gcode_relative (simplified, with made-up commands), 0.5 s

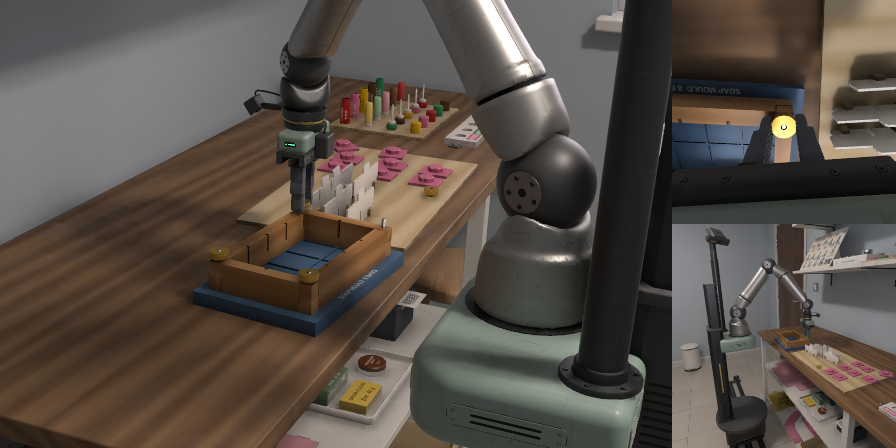R 462 -243 82, 0 0 -100, 6 -100 0, 24. Base. Camera -169 1185 639, 35 -87 -36, -92 -38 4

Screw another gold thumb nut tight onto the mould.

G91 G1 X-0.2 Y0.1 Z-0.3 A0.1 B0.0 C-60.7 S18.4
